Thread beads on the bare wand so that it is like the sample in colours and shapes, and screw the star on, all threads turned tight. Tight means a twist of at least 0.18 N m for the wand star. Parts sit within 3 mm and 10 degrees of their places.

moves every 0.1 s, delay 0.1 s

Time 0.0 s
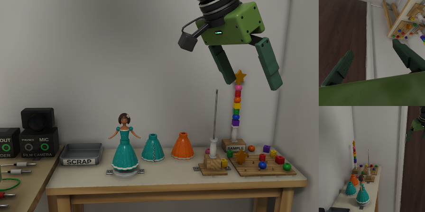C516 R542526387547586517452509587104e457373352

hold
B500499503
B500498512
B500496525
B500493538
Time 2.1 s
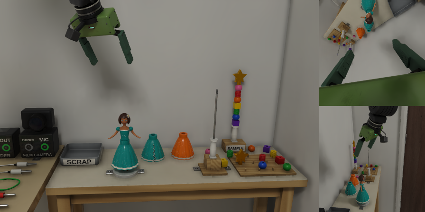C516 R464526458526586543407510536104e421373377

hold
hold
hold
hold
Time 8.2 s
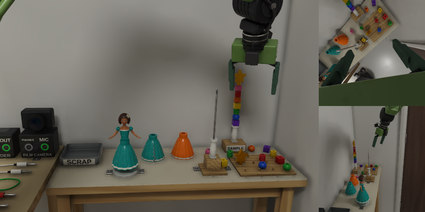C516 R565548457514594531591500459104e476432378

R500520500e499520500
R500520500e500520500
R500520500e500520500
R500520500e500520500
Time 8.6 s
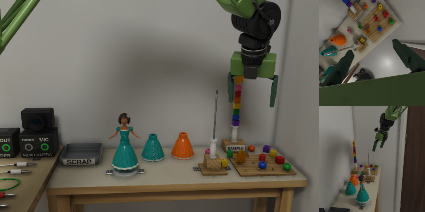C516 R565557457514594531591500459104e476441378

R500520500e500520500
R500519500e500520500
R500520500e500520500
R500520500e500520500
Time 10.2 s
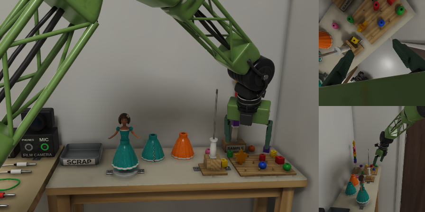C516 R565587457514594531591500459104e475471377

hold
hold
R505506511
R511510524501500499500
R517514535502500499500
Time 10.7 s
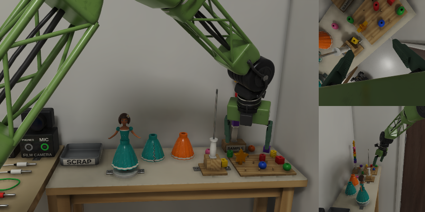C516 R567588460514594531591500459104e477474381

R521510539503501498460
R526508541504505498460
R529503539504508498460
R533500537504509498460
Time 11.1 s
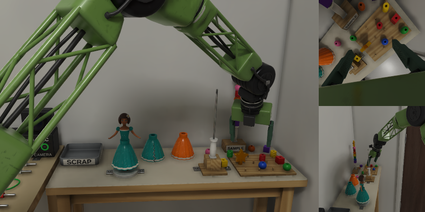C516 R576592477517592535589500455091e484485391

R535500536504507497460
R534507533504504497465
R532515531504502497500
R528525529504501498500
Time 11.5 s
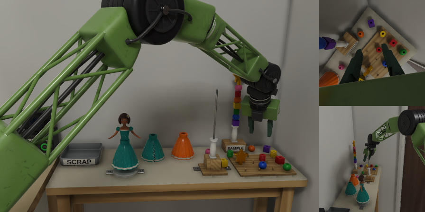C516 R590594492523590538585500447035e493499400

R523531527503500498500
R517532522
R511527517
R505514509
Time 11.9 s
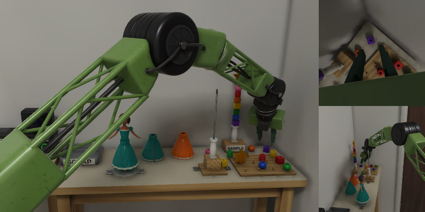C516 R599606503525588540585500447035e500513408

R502505503
hold
hold
hold
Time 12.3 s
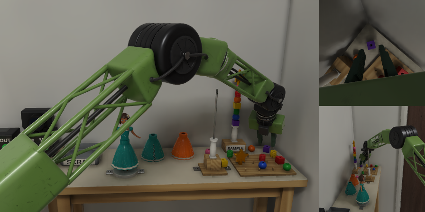C516 R600609505525588540585500447035e500514409

hold
R502509504
R504517507
R504521508
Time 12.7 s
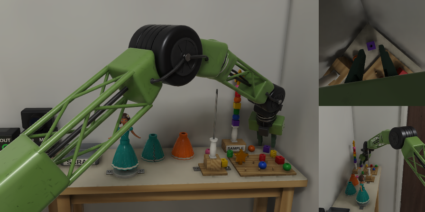C516 R600613506525588540585500447035e502517410

R503514506501500500491
R502509505
R502505502
hold
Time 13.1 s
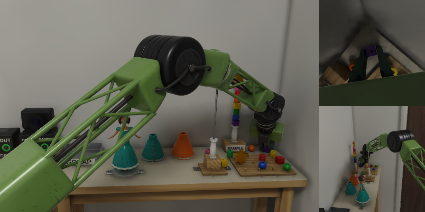C516 R601617508525588541585500447026e503520412

hold
R500500501500500500492
hold
hold
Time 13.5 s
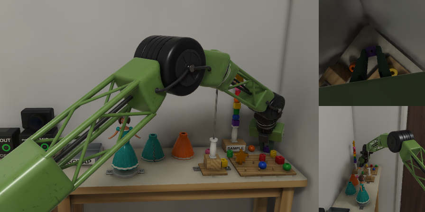C516 R602617508525588541585500447022e503521412

hold
R500500500500500500494
hold
hold
R495486494500505500500
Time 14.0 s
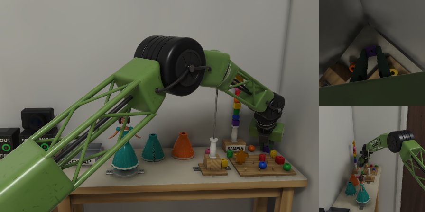C516 R601617508525588541585500447022e503521412

R489472489500509500500
R485458485500512500500
R484459484499514500500
R482454483499515500500
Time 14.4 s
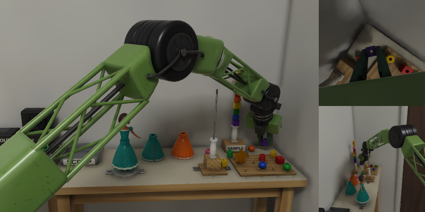C516 R597605503531588537576501436022e495506408

R481453482499515500500
R481456482499514500500
R480455483500514500500
R479456484500515501500
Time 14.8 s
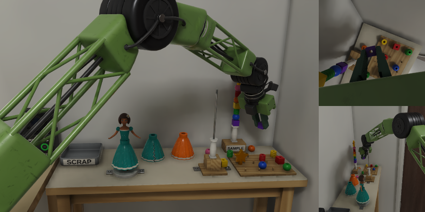C516 R589585496538588529561500421022e483491402

R477457483500515501500
R476458483499514500500
R474458483499514500500
R471461483500515500500
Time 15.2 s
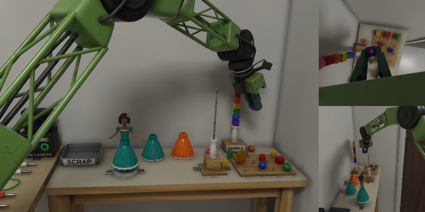C516 R579566488543588520542500409022e471478396

R468463482500515500500
R465466481499515500500
R461471482499514501500
R457479481500513501500
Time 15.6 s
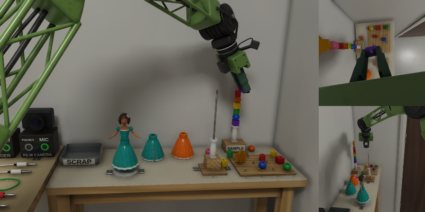C516 R565550480547588510521500402022e457467389

R456486481500511500500
R459494484499507500500
R466499488
R481502494
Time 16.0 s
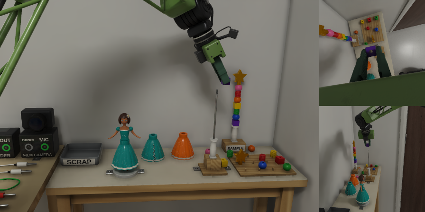C516 R547545472548587504508500400022e445459383

R494501498
hold
hold
R500505501
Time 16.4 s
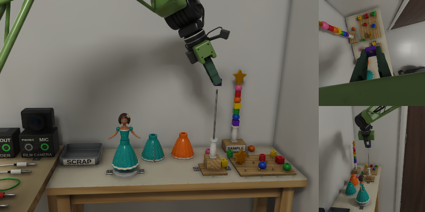C516 R544546471548588503508500400022e444458382

R501510502
R501512502
R500513501
R500520500501500500500
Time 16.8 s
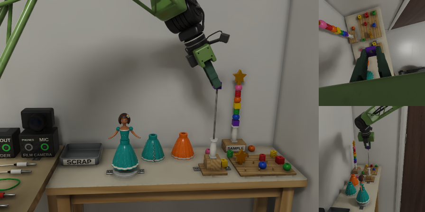C516 R544550471548588504508500400022e445459383

R500529500
R500535500500500499500
R500539500
R500541500500500499500
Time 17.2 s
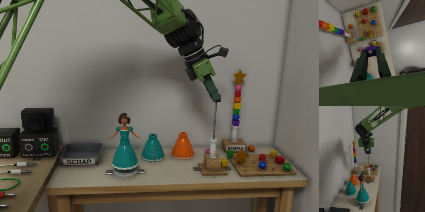C516 R544563472549587504508500400022e448462387

R500542500
R499541500
R500540500
R500533500
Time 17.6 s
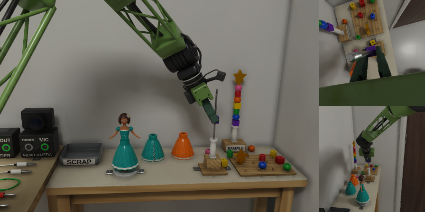C516 R544581471549587504508500400022e452466392

R500524500
R499514500
hold
R500499500
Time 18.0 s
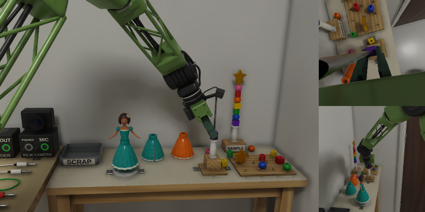C516 R544590471549587504508500400022e454469395

hold
hold
hold
R500500500500500500516
hold
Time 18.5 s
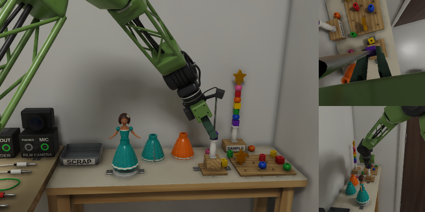C516 R544589471549587504508500400022e454469395

hold
hold
hold
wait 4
R486490499500496500500
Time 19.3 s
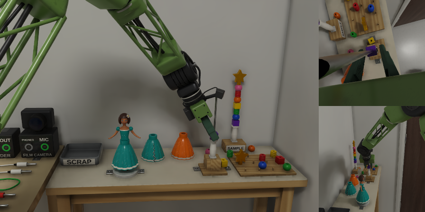C516 R544590471549587504508500400038e454469395

R472480497500492500500
R462470492500489500500
R465471488500487501500
R480473480500487501500
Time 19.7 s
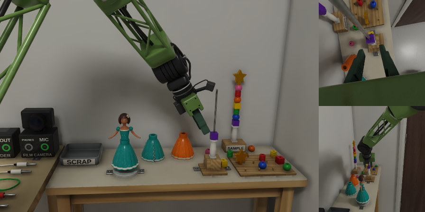C516 R532581469548587510520500402038e443459384

R502482473500487501500
R526499476500487501500
R541511483500487500500
R549521491499488500500
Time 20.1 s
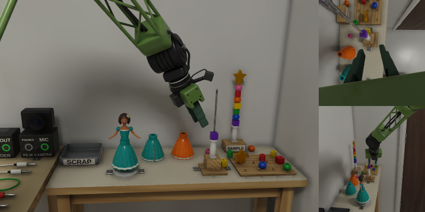C516 R536575459545587520539501408038e446456376

R549522494500488500500
R548524498500487500500
R547526502500487500500
R545528506500488499500
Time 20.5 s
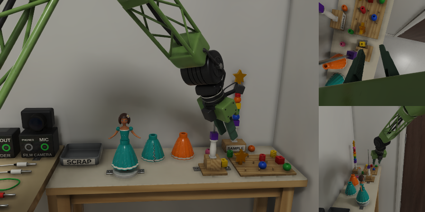C516 R557585458540588527556500417038e463465378

R544530509500490499500
R542531514500494500500
R539531518
R532529521
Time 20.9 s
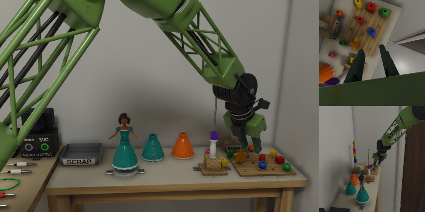C516 R576598463536588531565501424038e480479386

R523523520
R512513512
R504504504
hold
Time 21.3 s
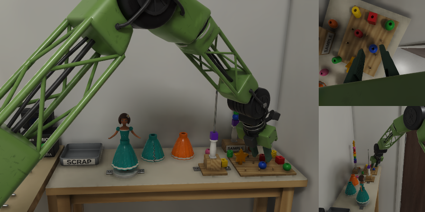C516 R584607470536588531565500424038e486486391

hold
R501509501
R502518502
R503521502
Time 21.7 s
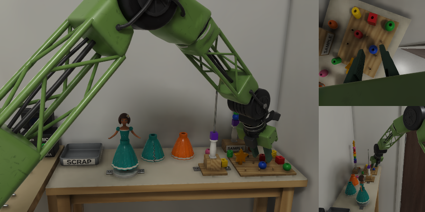C516 R585609470536588532565500424038e488488392

R503515502500500499492
R502510501
R501505501
hold
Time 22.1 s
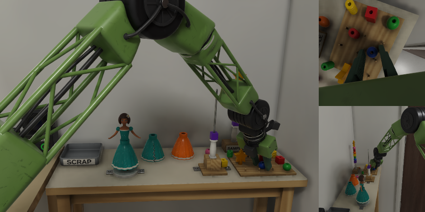C516 R585615471537587532565500424030e489491394

R500500500500500500492
hold
hold
hold
